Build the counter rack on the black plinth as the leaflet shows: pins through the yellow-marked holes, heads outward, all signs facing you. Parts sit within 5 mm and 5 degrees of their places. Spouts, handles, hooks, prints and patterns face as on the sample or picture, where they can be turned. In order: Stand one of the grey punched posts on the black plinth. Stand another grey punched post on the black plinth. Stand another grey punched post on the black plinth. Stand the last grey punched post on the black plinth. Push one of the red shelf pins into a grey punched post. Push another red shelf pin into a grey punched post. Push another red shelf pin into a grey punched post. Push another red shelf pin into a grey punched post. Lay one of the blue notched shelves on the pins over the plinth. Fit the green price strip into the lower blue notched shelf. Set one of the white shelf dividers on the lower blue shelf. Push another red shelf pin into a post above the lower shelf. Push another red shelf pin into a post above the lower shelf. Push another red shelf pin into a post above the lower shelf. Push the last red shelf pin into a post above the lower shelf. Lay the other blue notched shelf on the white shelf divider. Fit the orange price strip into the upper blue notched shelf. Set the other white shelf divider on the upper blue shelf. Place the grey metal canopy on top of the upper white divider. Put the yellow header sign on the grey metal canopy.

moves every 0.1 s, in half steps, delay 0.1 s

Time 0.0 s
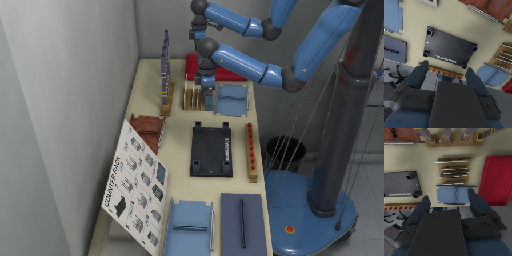C539 R503749678500600500490500599094e579715676 L509749589500600500490500599094e585713575

hold
B496503500
B488508500
B480514500
B478515500
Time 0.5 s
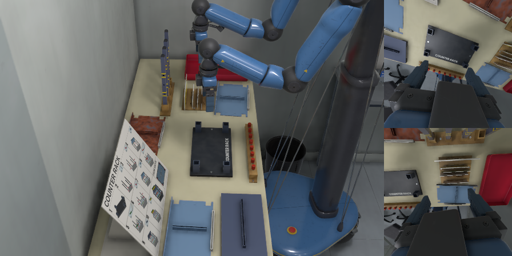C539 R505749676501600500490500599094e581715675 L512749588501600500490500599094e587713573

B484511499
hold
hold
hold
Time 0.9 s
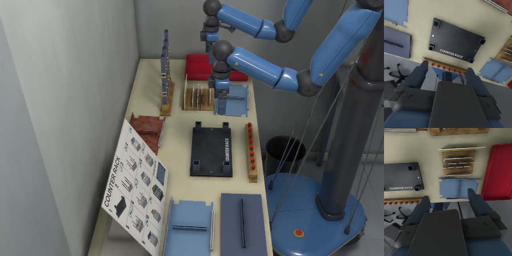C539 R515747671499600501490499599094e589715671 L521748583499600500490499599094e594713569

hold
hold
hold
hold
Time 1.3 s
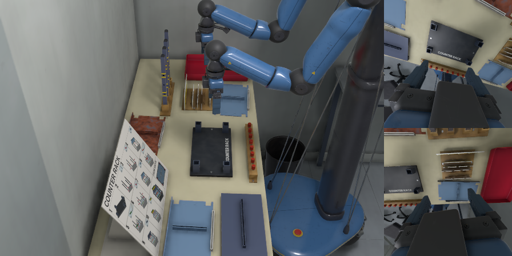C539 R511749674500600500490500600094e588715671 L517749585501600500490500599094e593713570

hold
hold
hold
R482498500500502503460 L495502503
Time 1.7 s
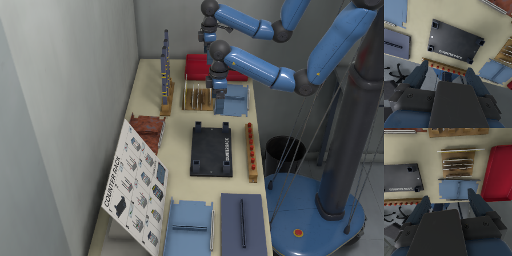C539 R513748672500600500490500599094e588715671 L519748584500600500490500599094e594713569

R470490495499502507460
R451478486498504514460
R431468478500506521460
R412464478500508524460
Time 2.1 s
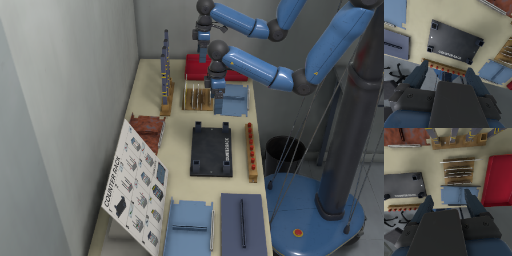C539 R501744670489599500493499600064e582713670 L519749584500600500490500599094e594713570

R400462477500510527466
R395462476499508528500
R400464477499508528500
R413472481499508526500
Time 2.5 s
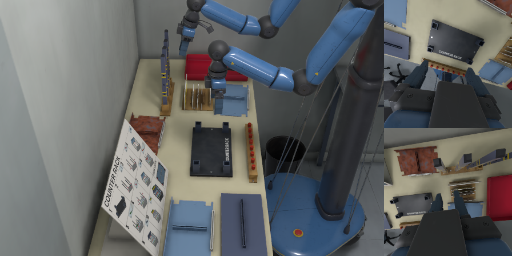C539 R481737666472596501499499600030e574709669 L519749584500600500490500599094e594713570

R431480484498506520500
R457492491499504513500
R479500497
R490502499500500503500
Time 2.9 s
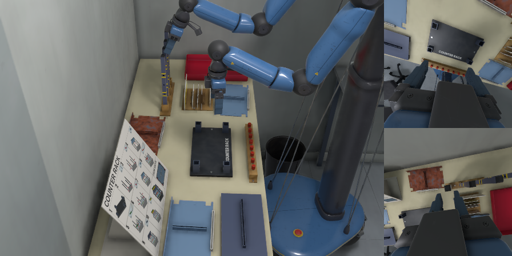C539 R468734663461592502504500600030e567705667 L519749584500600500490500599094e594713570

hold
hold
hold
hold
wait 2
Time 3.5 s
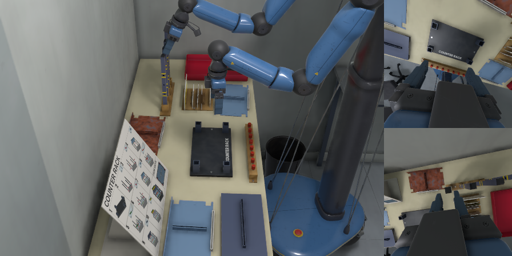C539 R467734663460592501503500600030e567705667 L519749584500600500490500599094e594713570

R497510500500502500500
R490522502
R486530501499502501500
R485536502
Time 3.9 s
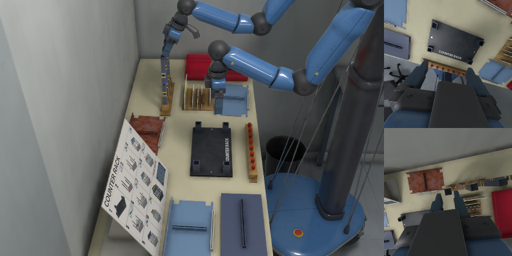C539 R465739663459591502505500600030e566705667 L519749584500600500490500599094e594713570

R486532501
R489524501500500500470
R494514500
R497506500
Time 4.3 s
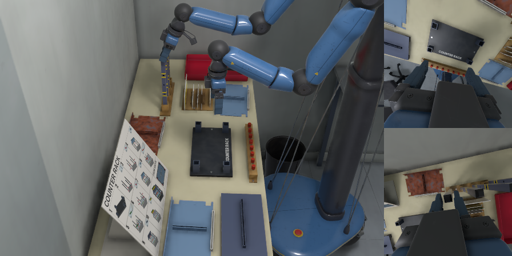C539 R463745663460591502505500600030e565704667 L519749584500600500490500599094e594713570

hold
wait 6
R501498499
hold
hold
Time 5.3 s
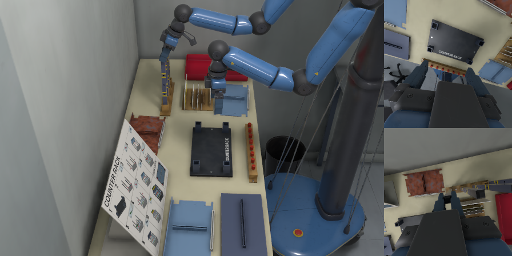C539 R463745663459591502505500600018e565704667 L519749584500600500490500599094e594713570

hold
R501484501 L506500490501502501460
R501468501 L513500477500504503460
R501452499 L525498458500508506460
R503442497 L533498439500510508500
